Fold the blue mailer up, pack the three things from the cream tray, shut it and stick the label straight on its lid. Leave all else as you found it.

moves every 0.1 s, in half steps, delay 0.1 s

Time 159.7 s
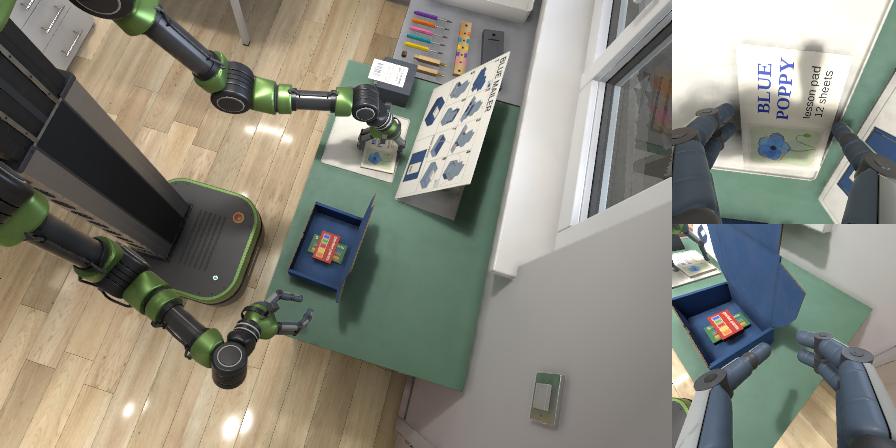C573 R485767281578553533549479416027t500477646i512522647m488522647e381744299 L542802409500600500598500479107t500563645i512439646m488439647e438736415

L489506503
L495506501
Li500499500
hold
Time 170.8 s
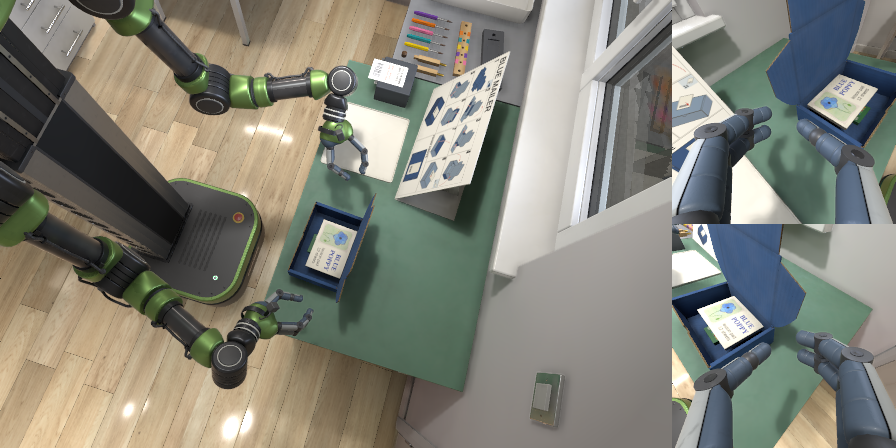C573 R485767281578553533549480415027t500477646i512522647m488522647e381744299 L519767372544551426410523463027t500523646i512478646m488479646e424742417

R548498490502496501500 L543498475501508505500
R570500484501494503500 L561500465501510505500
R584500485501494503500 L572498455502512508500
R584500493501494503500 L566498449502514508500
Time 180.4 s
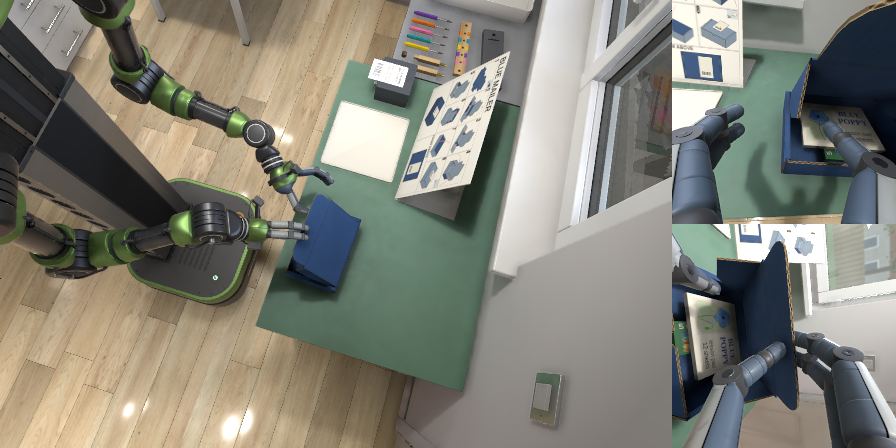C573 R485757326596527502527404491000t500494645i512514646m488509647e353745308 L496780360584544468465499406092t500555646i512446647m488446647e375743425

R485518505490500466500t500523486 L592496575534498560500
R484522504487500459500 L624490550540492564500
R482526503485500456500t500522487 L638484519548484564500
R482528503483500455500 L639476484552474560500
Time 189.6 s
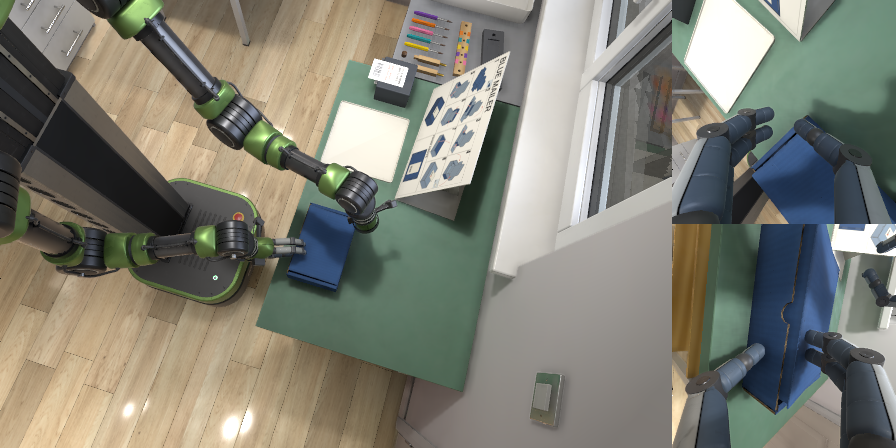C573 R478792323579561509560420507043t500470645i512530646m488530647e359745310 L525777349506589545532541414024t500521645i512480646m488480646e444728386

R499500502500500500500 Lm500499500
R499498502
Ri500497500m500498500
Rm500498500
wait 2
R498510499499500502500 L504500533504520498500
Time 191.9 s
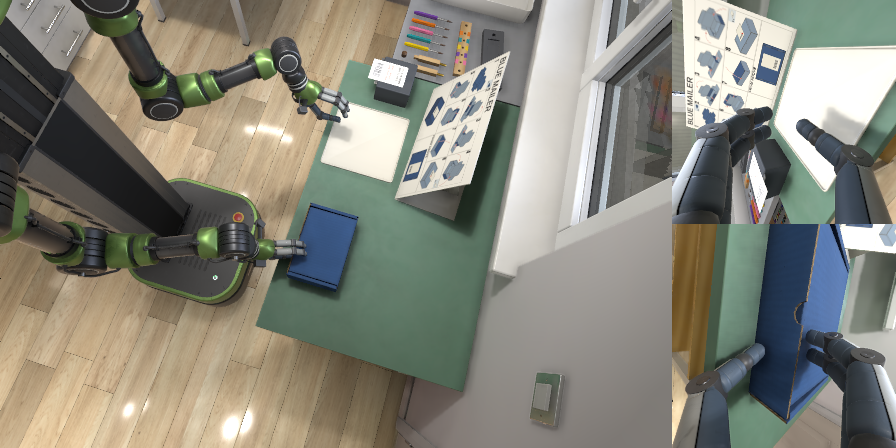C573 R478796322579561509560421507045t500470645i512531647m488532647e360746310 L511779428582542461456590504026t500522645i512479647m488479646e395746415

Rm500488499 L582510615522548476500
Ri500488499 L574510617513528487500
Rm500487499 L554514627
L533516635504504498500
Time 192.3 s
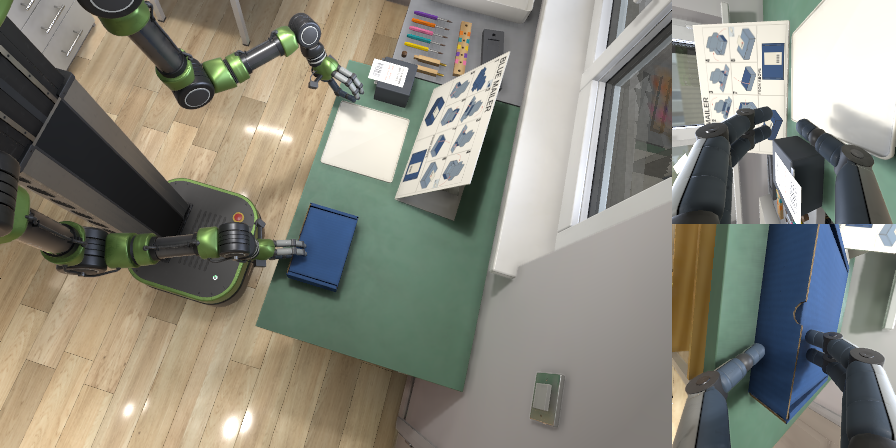C573 R479796322579561509560421507044t500470645i512531647m488531647e359745310 L523781446576537447469593520026t500522645i512479647m488479646e413744426

Ri500488498m500487498 L517518641
Rm500486498 L508518636
Ri500487498 L508514622
Rm500486498 L507510596
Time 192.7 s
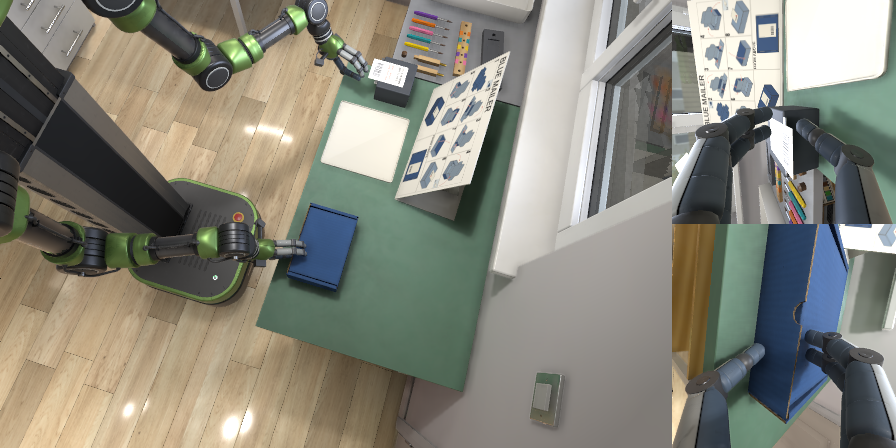C573 R479796322579561509560420507044t500470645i512530647m488531647e359745310 L525784465576537447469593521026t500522645i512479647m488479646e421741435

L506504562
Rm500486498 L505502534
Rm500485497
Ri500487497
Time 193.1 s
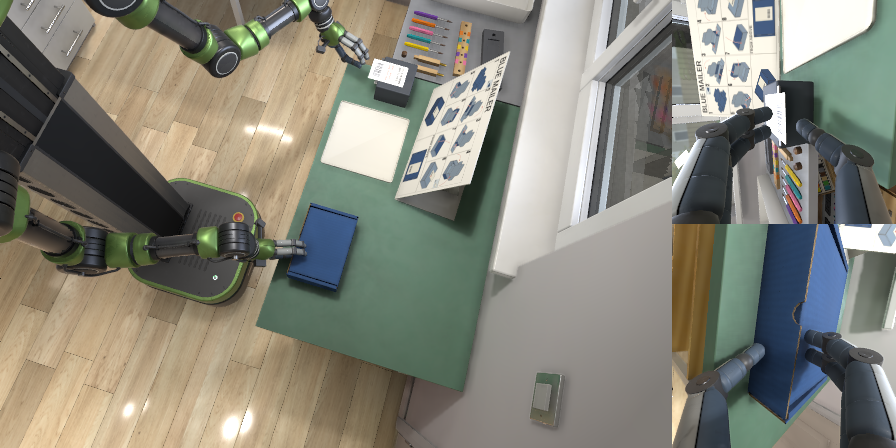C573 R479796322579561509560420507043t500470645i512530647m488530647e359745310 L526785476576537447469593521026t500522645i512479647m488479646e426737443

hold
Ri500487497
Rm500485497
hold
Ri500487497
hold
Rm500485497 L501498494
hold
Rm500484497
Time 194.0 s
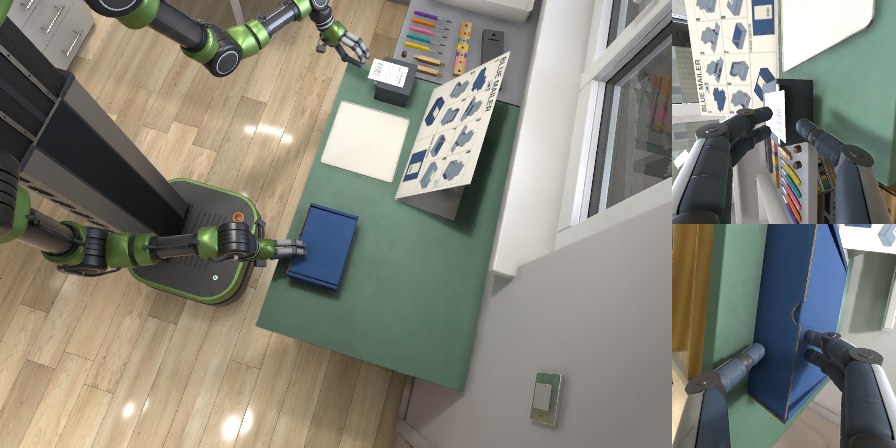C573 R479796323579560509560420507043t500470645i512529646m488530647e360746310 L526785476576538447469593521026t500522645i512479647m488479646e426737443

hold
L499500497
hold
Ri500487498
hold
R496508500 L502502497
R496498500t500502499i500490498m500489498 L509508494t500497500i500504500m500503500
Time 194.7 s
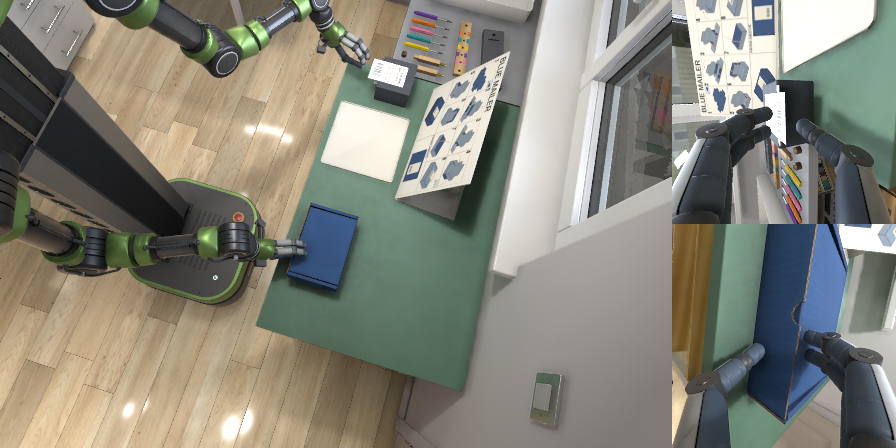C573 R479796323579561509560420507043t500470645i512529647m488530647e360746310 L526785475576538447469593521026t500522645i512479647m488479646e426737443

R496476500t500506499i500493499m500493499 L518512490t500495500i500505500m500505500
R495454501i500496499m500496499 L529514487t500495500i500505500
R494436499t500505499i500496499m500496499 L535512484t500495500i500505500m500505500
R496428495t500505500i500497500m500497500 L538506483t500495500i500505500m500505500
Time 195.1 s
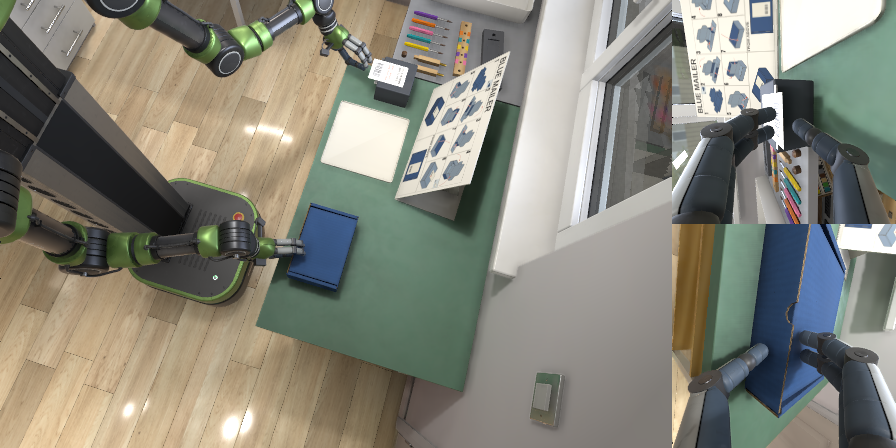C573 R478791323577563509562422507032t500475645i512524646m488524646e360746310 L530787474576538447469593522016t500517645i512484647m488484647e429736443

R496438491 L533504485t500495500i500505500m500505500
R501448487t500504500i500497500m500497500 L527500491t500495500i500506500m500505500
R502458485i500499500 Lt500495500i500506500m500505500
R503462483t500498501i500501501m500501501 Lt500495500i500506500m500505500
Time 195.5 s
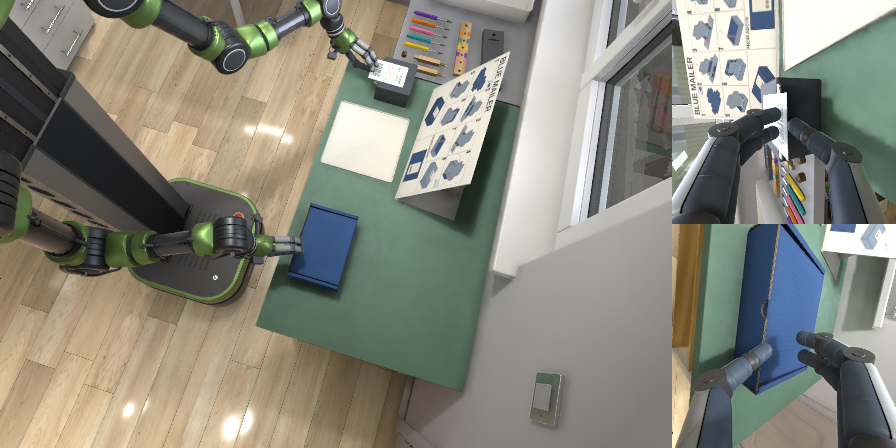C573 R478782321577563509562422507025t500479645i512521646m488521646e361746310 L535788472576538447469593522004t500511646i512490647m488489647e432735444

R500468484 L501498498t500495500i500506500m500505500
R500480488500502500500 Lt500495500i500501500m500505500
Lt500496498i500504498m500503499
R499496497 Lt500490494i500509495m500506496
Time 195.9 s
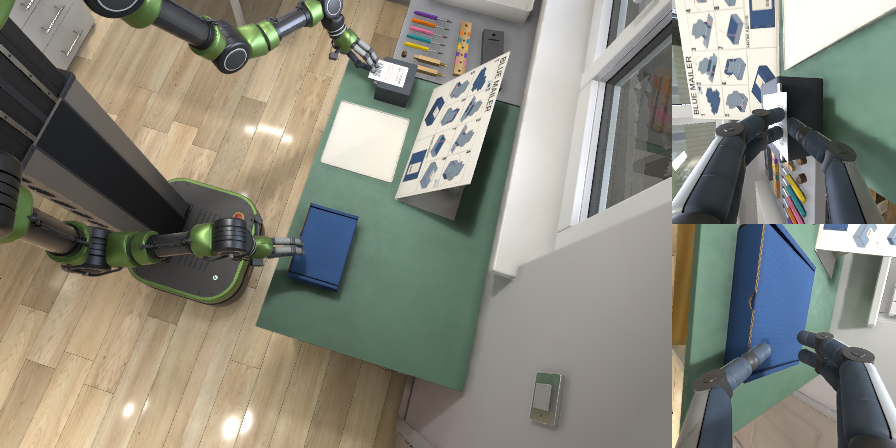C573 R479778319577563509563422507029t500476646i512523647m488523647e362746310 L535788472576538447469593521000t500508646i512492648m488493647e432735444

Lt500485491i500514493m500511494
hold
hold
R498492496502502501500 L497498501
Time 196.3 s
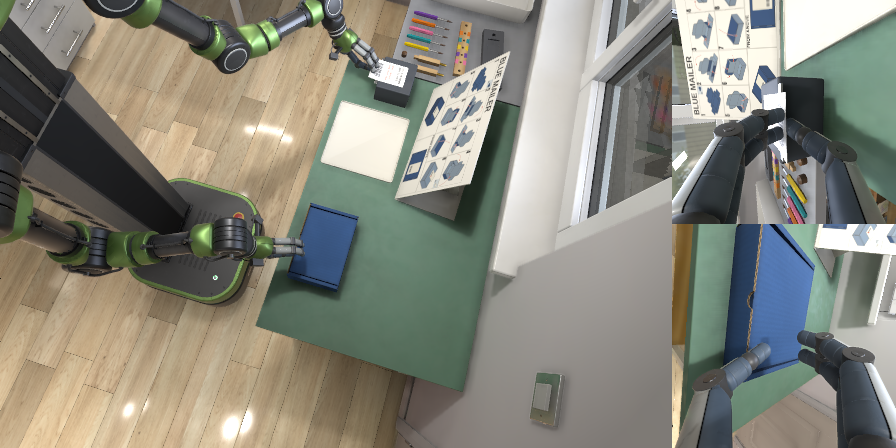C573 R479778319577563509563422507029t500476646i512523647m488523647e362746310 L536788472576538447469593521000t500507644i512493646m488494646e432735444

R498484492503504502500
R502478485511512505500 L496498502
R506476483522524511500
R511478478532538517500 L497494501
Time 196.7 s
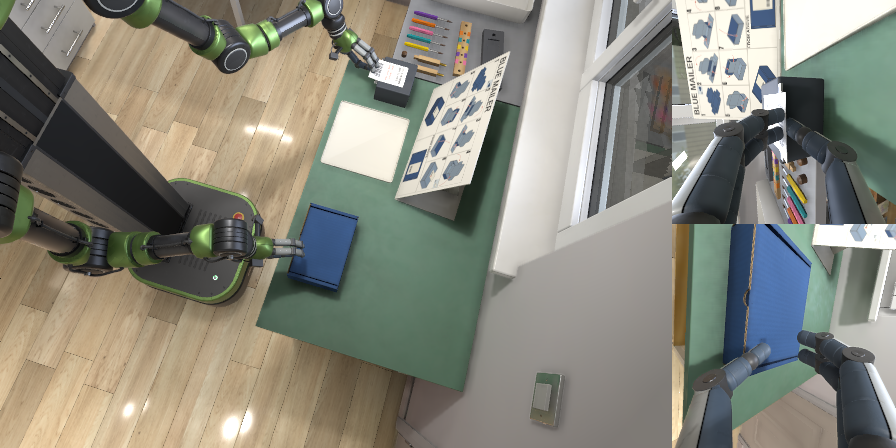C573 R479776318576564508565424500029t500476646i512523647m488523647e364746310 L536788472576538447469593521000t500507644i512493646m488494646e432735444

R516484474540550522500 L497490501
R519490472547558526500 L497478501499500497500
R520496470551562528500 L500468500499500495500
R521498469555566529500 L500454500497500486500
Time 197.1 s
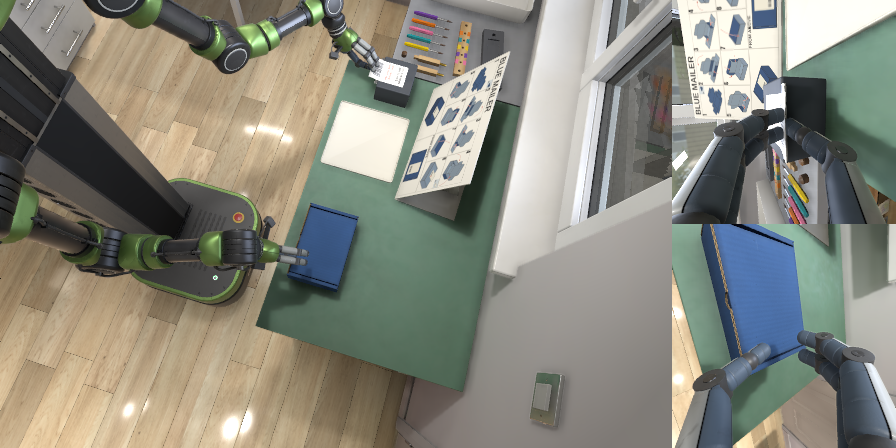C573 R482774314570571503569434469029t500476646i512523647m488523647e370746310 L536786472576537447469593521000t500507644i512493646m488494646e432735444

R521498469555568529500 L500444500495500478500
R523498467557570530500 L500440500492500471500
R523498467557570533500 L502440497490500466500
R523500467557570533500 L502452497492500471500
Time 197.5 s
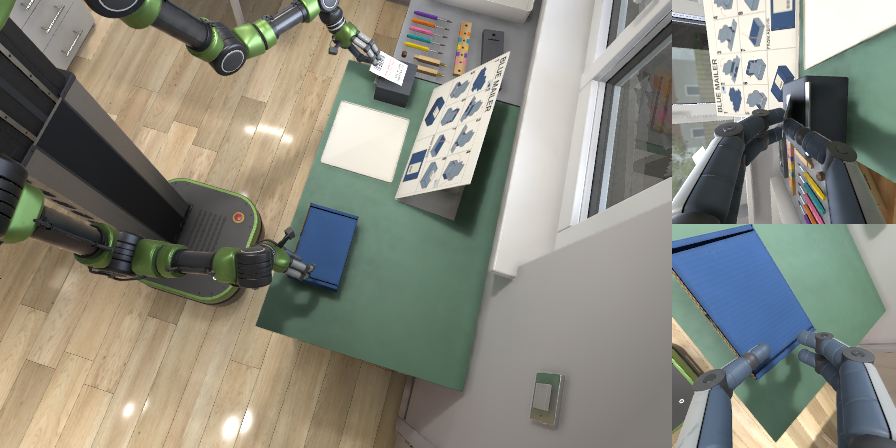C573 R485774309559581502558460429029t500476646i512523647m488523647e379745309 L536778472580527446480596518000t500506644i512494646m488494646e430736444

R523500467558570531500 L501466498493500477500
R523500467557570530500 L498480499t500488495i500514494
R521500466557568530500
R521500466555566529500
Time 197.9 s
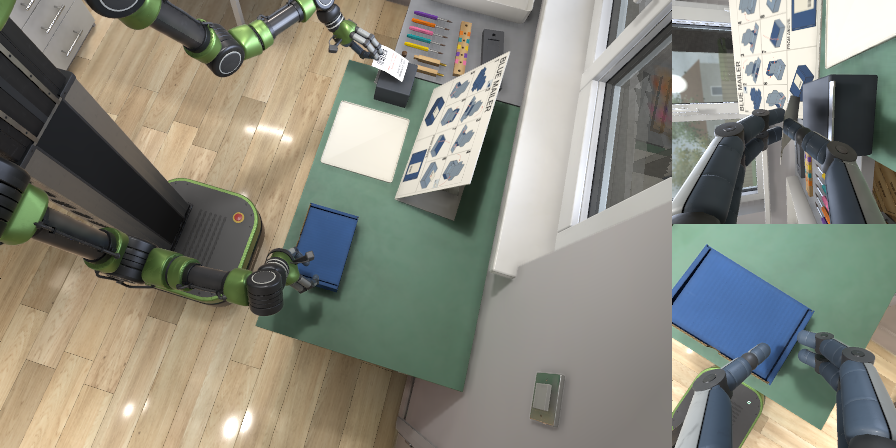C573 R489774304546589508530494405029t500476646i512523647m488523647e387743305 L537773472582516445491599515000t500506644i512494646m488494646e428737443

R521500466552564527500
R519500469544556524500
R516500474537544520500
R510500483525530513500
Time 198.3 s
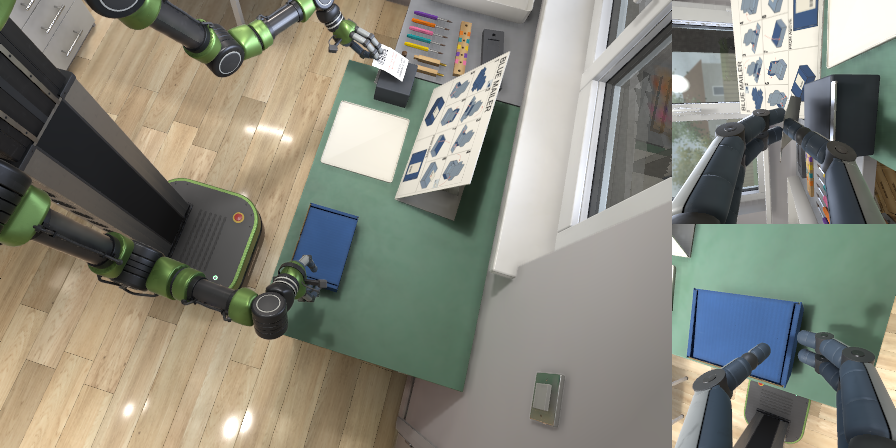C573 R492775300537591519496522403029t500476646i512523647m488523647e390742302 L537773472582515445492599514000t500506644i512494647m488494646e428737443

hold
hold
R499498497
hold
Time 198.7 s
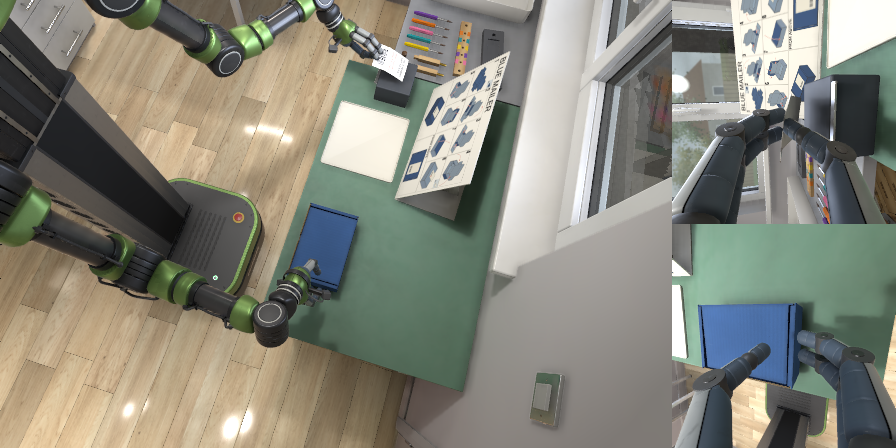C573 R494775298535591523485530406029t500476646i512523647m488523647e392742300 L537773472582515445492599514000t500506644i512494647m488494646e428737443

hold
hold
hold
L497496498
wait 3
L482498491
L465498481
L434498462
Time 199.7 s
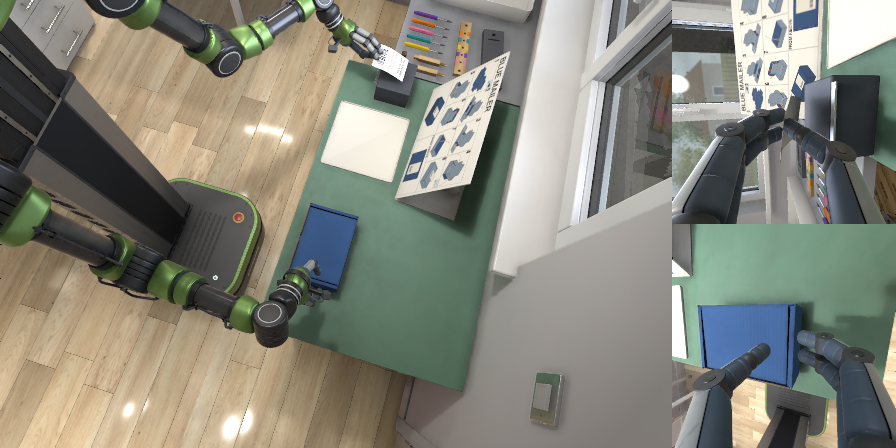C573 R494775298535591523486530406029t500476646i512523647m488523647e392742300 L537772472582515445492599514000t500506644i512494647m488494646e427737443

L407498446
L383498431
L374498423
L382496414
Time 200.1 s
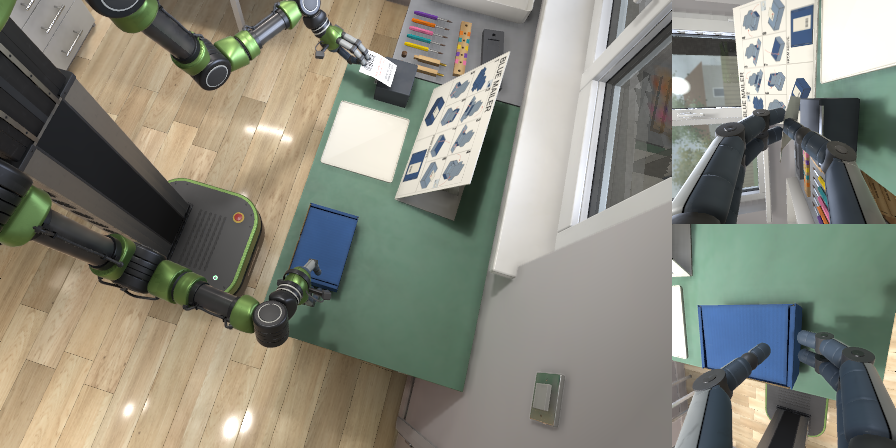C573 R494775298535591523486530406029t500476646i512523647m488523647e392742300 L525773465583515446491599515000t500506644i512494647m488494646e417742434

L401496405
L442498392t500488494i500514492
L482498379
L517498368
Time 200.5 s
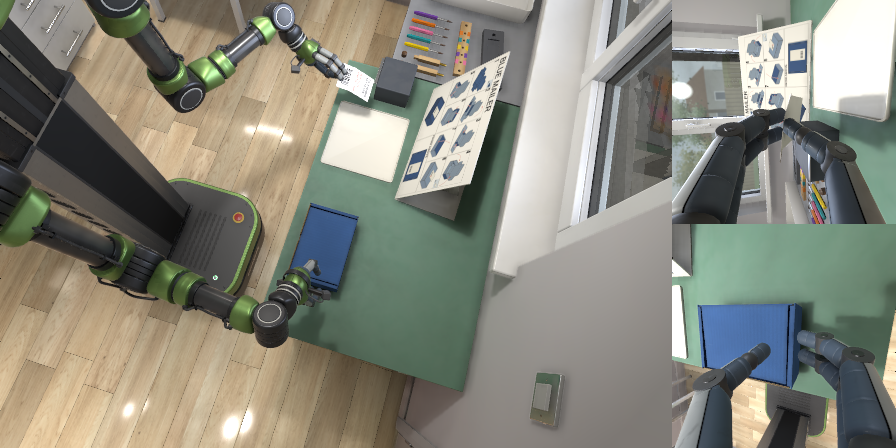C573 R493775298535591523486530406029t500476646i512523647m488523647e392742300 L509772451583515446491599515000t500506644i512494647m488494646e401746419

L537498359
L542500354
L541500352
L530498350
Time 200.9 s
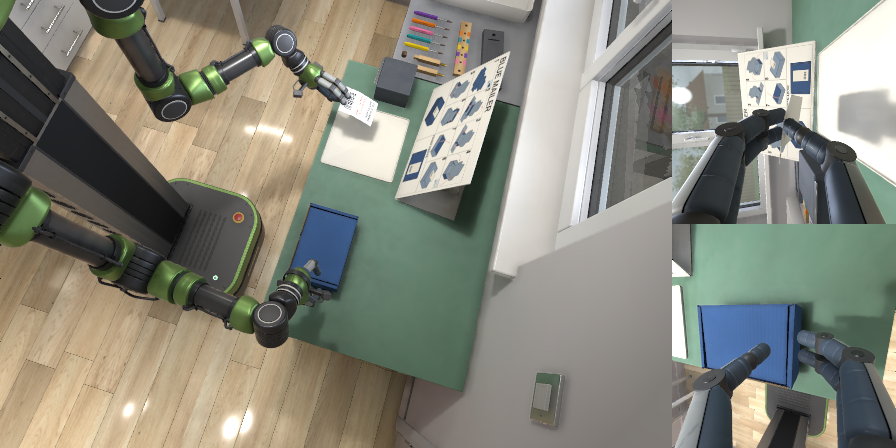C573 R494775298535591523486530406029t500476646i512523647m488523647e392742300 L514773427583515446491599515000t500506644i512494646m488494646e392746414

L519498350
L495498350
L472498354
L445498363
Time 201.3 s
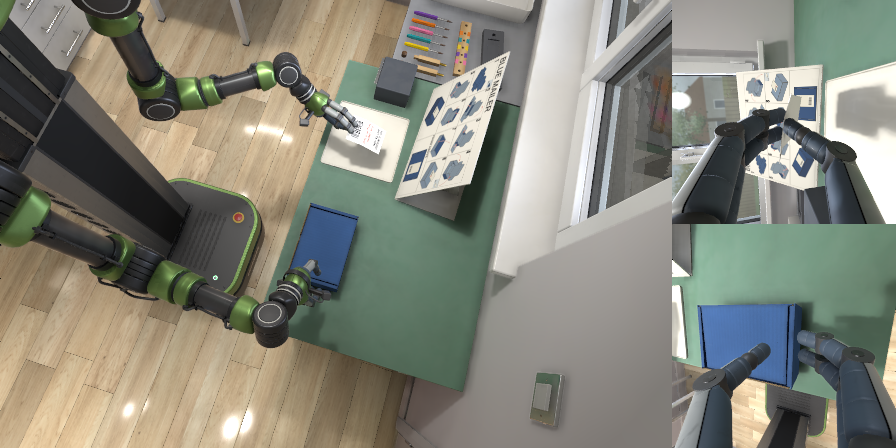C573 R494775298535591523486530406029t500476646i512523647m488523647e392742300 L517773406583515446491599515000t500506644i512494646m488494646e388745414

L423498373
L401498386
L390498396
L395500396
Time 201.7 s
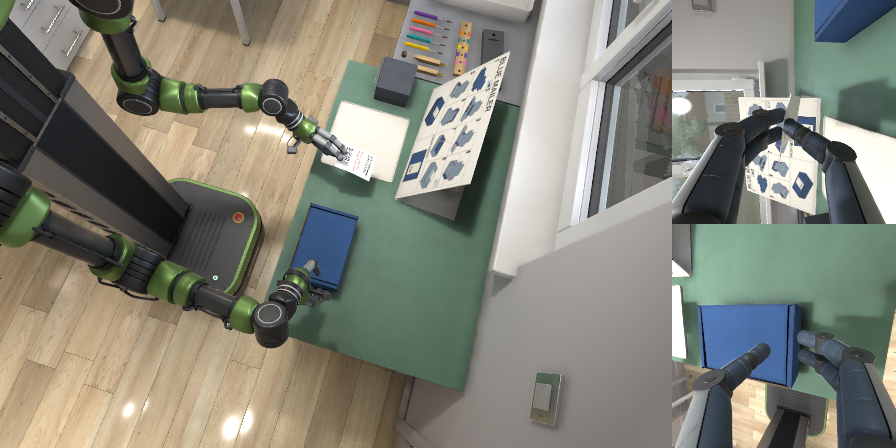C573 R493775298535591523486530406029t500476646i512523647m488523647e392742300 L505772383583515446491599515000t500506644i512494646m488494646e372742419

L409500391
L439500376
L467500363
L487500352
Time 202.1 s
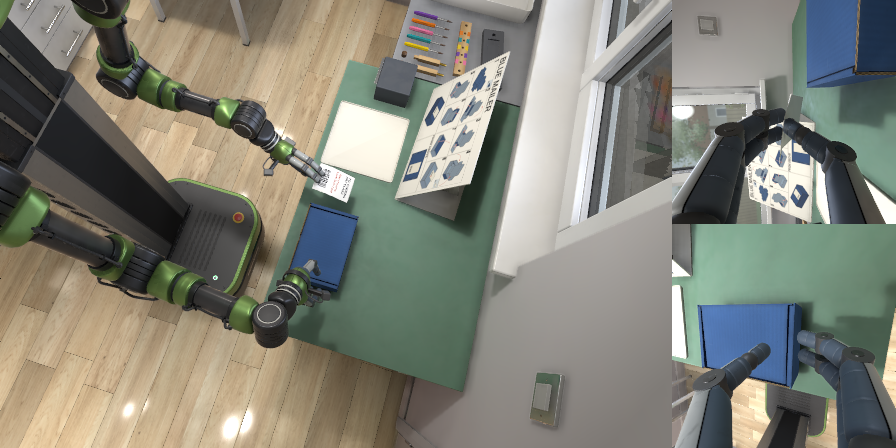C573 R493775298535591523486530406029t500476646i512523647m488523647e392742300 L492773366583515446491599515000t500506644i512494646m488494646e371741430

L493500346
L491502345500500500500
L486504351
L480506371
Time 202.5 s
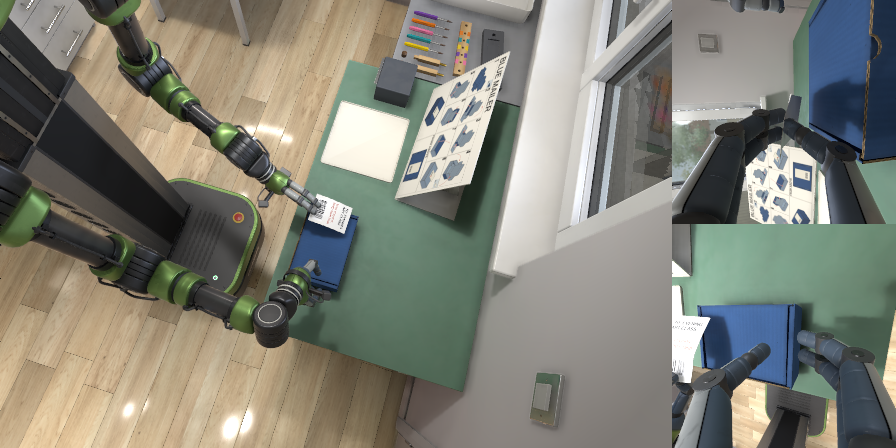C573 R494775298535591523485530406029t500476646i512523647m488523647e392742300 L491773342583515446492599515000t500506644i512494646m488494646e386744429

L478506398t500489495i500514493m500511495
L482504433
L488502462
hold
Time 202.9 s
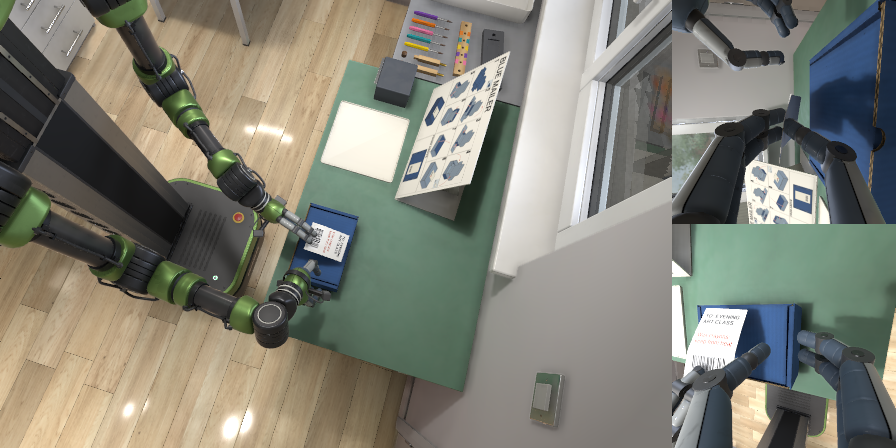C573 R494775298535591523486530406029t500476646i512523647m488523647e392742300 L488774326583515446492599515000t500506644i512494646m488494646e393745423

hold
hold
hold
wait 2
L498500503
